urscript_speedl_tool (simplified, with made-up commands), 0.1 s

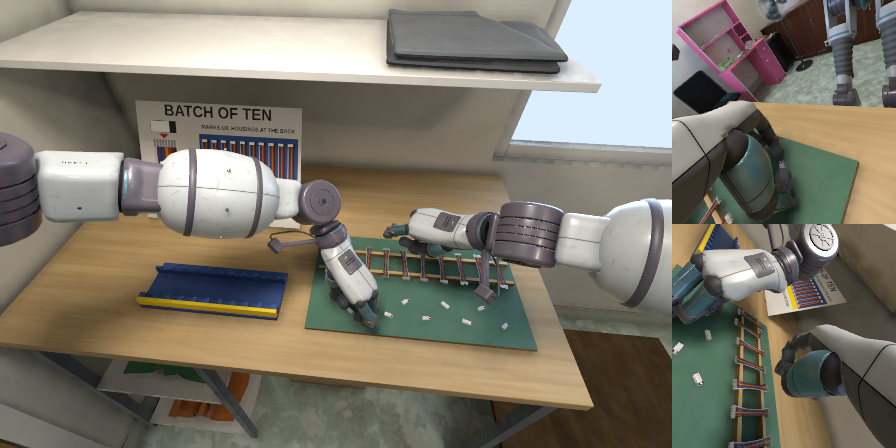R 189 535 456, 9 91 41, -81 -17 55, 0, tips 44 96 117, 41 136 150, 7 49 80. L 34 623 346, 4 100 -4, -70 6 71, 9, tips 25 -38 133, 26 -79 135, 8 -54 92. Base. Head 0 46. Camera 630, 0 72 70, 100 0 0

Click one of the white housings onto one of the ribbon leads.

right: speedl(in_tool([0.000, 0.000, 0.000, 0.00, 0.00, 0.00]), a=5)
right: rq_move(255)
right: set_thumb([0.000, 0.000, 0.000])
right: set_index([0.000, 0.000, 0.000])
right: set_middle([0.000, 0.000, 0.000])
left: speedl(in_tool([0.004, 0.001, -0.004, 0.01, 0.02, 0.09]), a=5)
left: rq_move(235)
left: set_thumb([-0.011, 0.001, 0.000])
left: set_index([0.000, 0.000, 0.000])
left: set_middle([0.000, 0.000, 0.000])
set_base([0.000, 0.000, 0.00])
set_head([0.00, 0.00])
